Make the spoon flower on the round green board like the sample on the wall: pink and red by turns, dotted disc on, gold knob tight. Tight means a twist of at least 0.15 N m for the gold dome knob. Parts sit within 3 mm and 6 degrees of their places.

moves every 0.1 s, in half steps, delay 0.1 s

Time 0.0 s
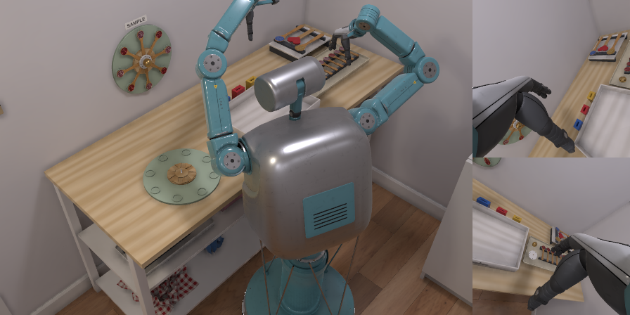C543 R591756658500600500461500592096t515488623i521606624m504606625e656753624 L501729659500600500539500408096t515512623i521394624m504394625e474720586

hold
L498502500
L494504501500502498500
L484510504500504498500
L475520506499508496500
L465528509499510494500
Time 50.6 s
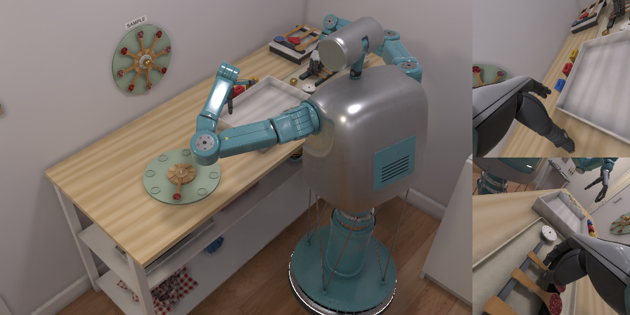C543 R583823730500600500430500428007t515535625i524558625m506556625e645769699 L484789631500600500526500404096t515512623i521394624m504394625e469768544

R508438498500526500500i499493498m499493497
R517406496500548500500t501512496
R535408491500552500500
R544434487500546500500e593468483
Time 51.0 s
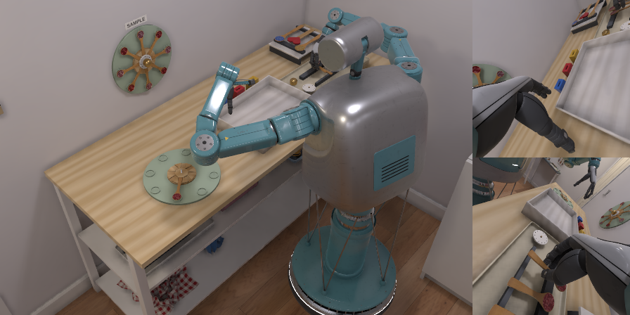C543 R586808729500600500416500446006t515536624i524558626m506556625e660763698 L484789631500600500526500404096t515512623i521394624m504394625e469768544

R532468490498528500500e559480487
hold
R500500500
hold
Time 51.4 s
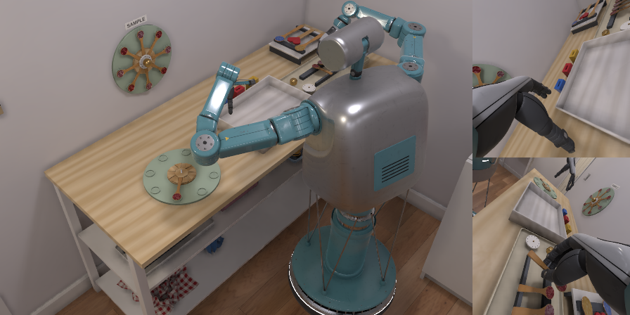C543 R591802727500600500408500461006t515536624i524558626m506556625e667760697 L484789631500600500526500404096t515512623i521394624m504394625e469768544

B500501501
B499505505
B498514514
B497524525
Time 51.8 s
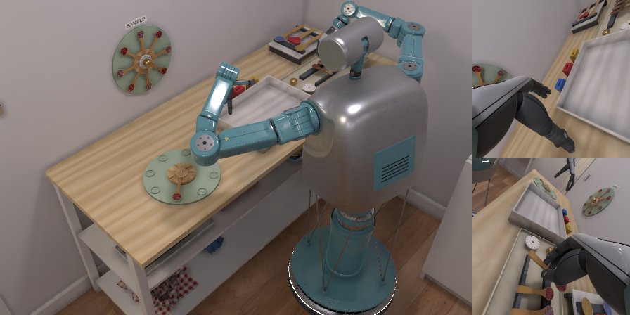C543 R589802727500600499408500460006t515536624i524558626m506556625e663760696 L482789629500600500527500404096t515512623i521394624m504394625e467768539

B496533535
B494541543
B492548551
R500498498502500500500 B491555558
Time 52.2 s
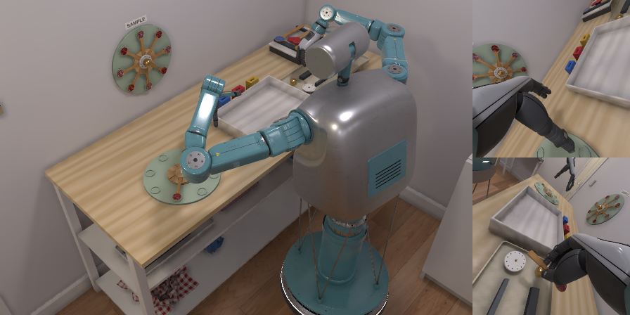C543 R559802713500600499414500450006t515536624i524558626m506556625e633760691 L464789605500600500538500408096t515512623i521394624m504394625e459768510

B490560563
B489563567
B489565569
B489566570
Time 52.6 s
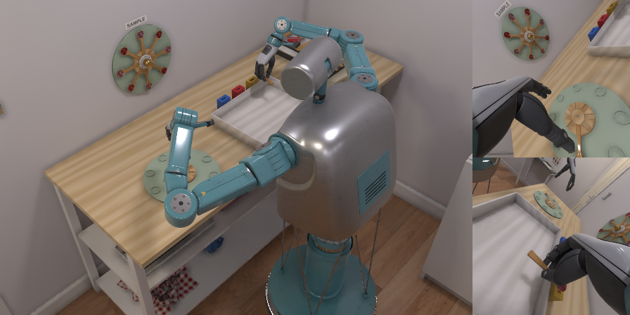C543 R511802682500600500425500433006t515536624i524558626m506556625e587760675 L439789557500600500556500417096t515512623i521394624m504394625e454768463

R500500498 B488565570
B488563568
B490560564
B491555559
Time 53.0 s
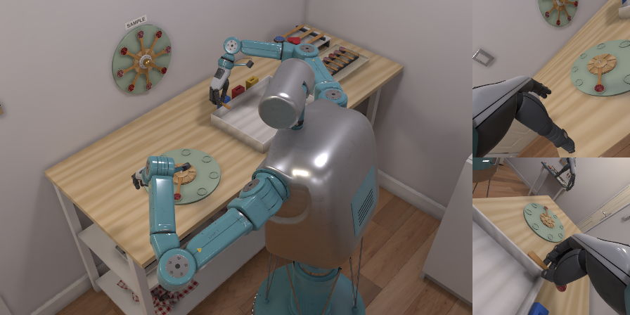C543 R468802639500600500441500419006t515536624i524558626m506556625e544760649 L425789502500600500572500431096t515512623i521394624m504394625e459768413

B492549553
B493542545
B495535536
B497526527
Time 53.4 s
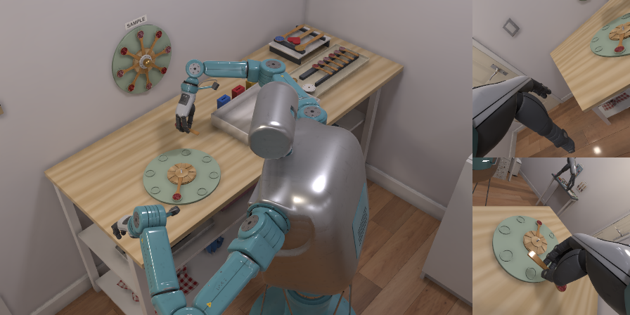C543 R443802603500600500454501411006t515536624i524558626m506556625e519760626 L422789460500600500582500443096t515512623i521394624m504394625e468768381

B498516518
B499506508
hold
hold
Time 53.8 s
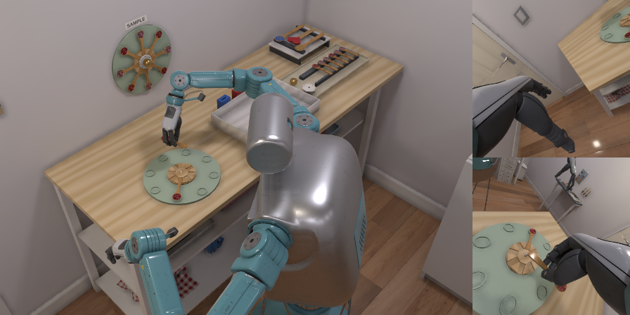C543 R437802592500600500459501409006t515536624i524558626m506556625e514760621 L422789448500600500585500447096t515512623i521394624m504394625e471768374

hold
hold
hold
hold
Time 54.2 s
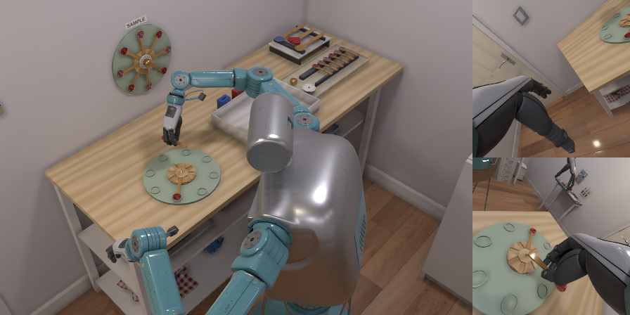C543 R437802593500600500458500409006t515536624i524558626m506556625e514760621 L422789449500600500585500447096t515512623i521394624m504394625e470768374

R502506501
R505512503500504500500t500512496i499493497m500494497
R509524504500526502500
R512534505500550502500
R514540507502572501500
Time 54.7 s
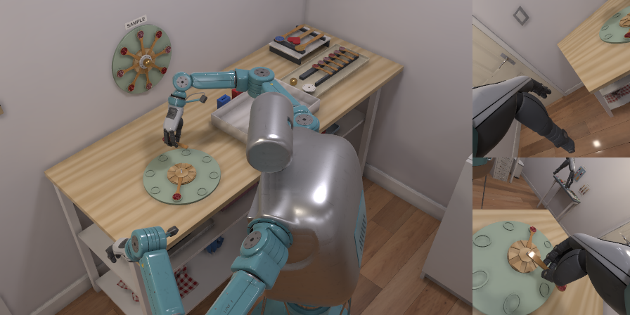C543 R438805593500600500451500413005t515536624i524557625m506556625e517761622 L422789449500600500585500447096t515512623i521394624m504394625e470768374

R515544509502588501500
R516546506500590502500
R516546504500586502500
R509544504500574502500
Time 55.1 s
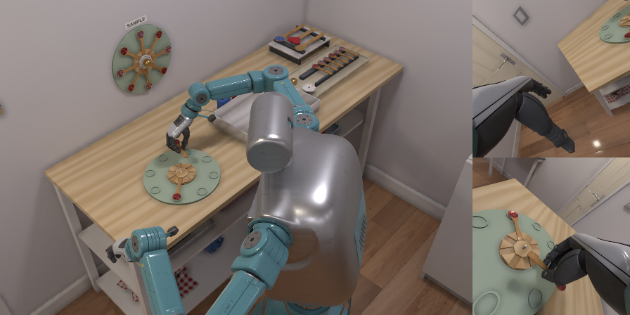C543 R441815595500600502408501461005t514536624i524557625m507556625e532763627 L422789449500600500585500447096t515512623i521394624m504394625e470768374

R505536503500558502500
R503528503500536502500
R502518501500516500500
R502510500
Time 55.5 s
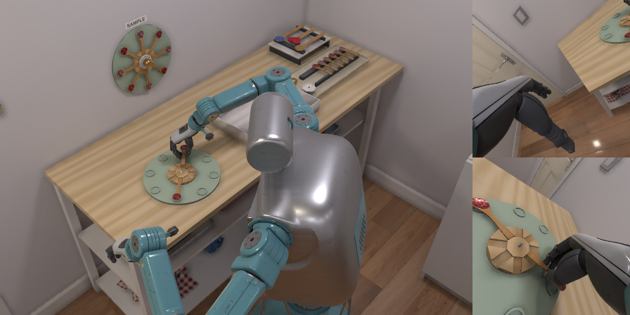C543 R443823595500600503400500496005t514536624i524557625m507556625e532765627 L422789449500600500585500447096t515512623i521394624m504394625e470768374

R500504500
hold
hold
Rt502512496
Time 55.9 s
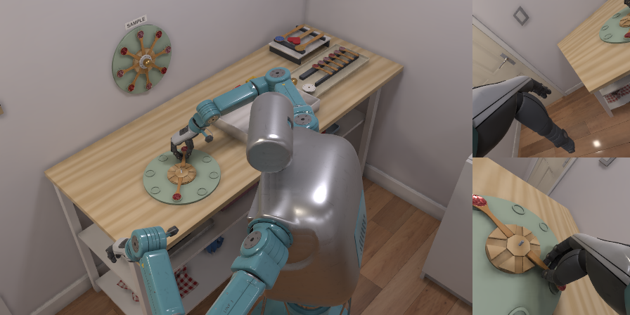C543 R443823595500600503400500497005t514536624i524557625m507556625e532765627 L422789449500600500585500447096t515512623i521394624m504394625e470768374

R500502500502502500500
R500504500504508501500
R500506500504508501500
R500506500
R500506502
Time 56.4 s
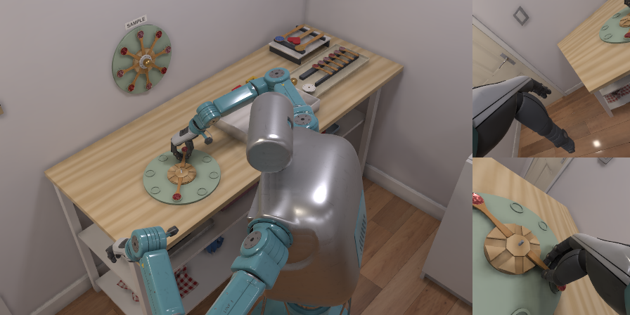C543 R443824595500600505400500501006t515536624i524557625m507556625e531766627 L422789449500600500585500447096t515512623i521394624m504394625e470768374

R500504502
hold
hold
Rt502510497i499496499m500495498
R500502500t501503499i500499499m500498499
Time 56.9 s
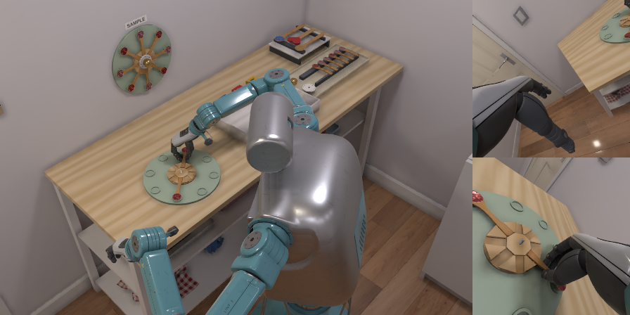C543 R443825595500600505400500501006t515536624i524557625m507556625e531766627 L422789449500600500585500447096t515512623i521394624m504394625e470768374

Rt500499500i500501500m500501500
Rt500499500i500501500m500501500
Rt500498500i500502500m500502500
Rt500498500i500502500m500503500
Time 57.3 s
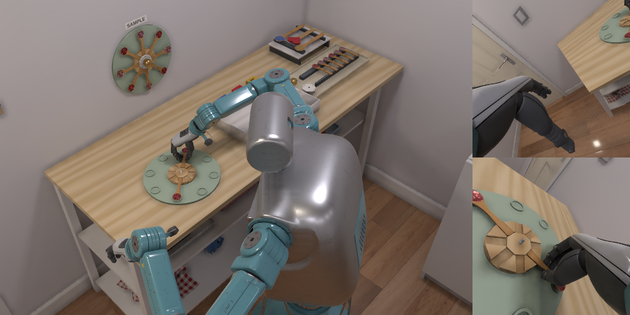C543 R443825595500600505400500501009t515534624i524559625m507557625e531766627 L422789449500600500585500447096t515512623i521394624m504394625e470768374

Rt500494500i500506500m500507500
Rt500491500i500510500m500511500
R500492500t500492500
R500476500500506500500
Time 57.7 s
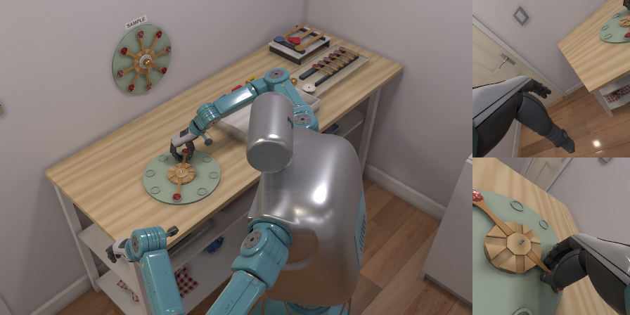C543 R443825595500600505400500501024t515527624i524566625m507566625e531766627 L422789449500600500585500447096t515512623i521394624m504394625e470768374

R494434501498526500500
R484396502494548501500
R469396501494554501500
R459424502494546501500
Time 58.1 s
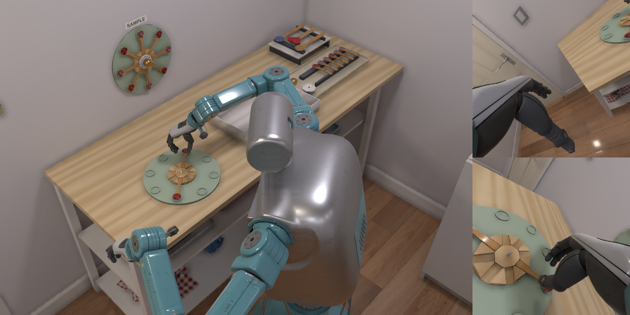C543 R441809596500600502403499524030t515524624i524569625m507569625e526761626 L422789449500600500585500447096t515512623i521394624m504394625e470768374

R469460501496526501500
hold
hold
hold
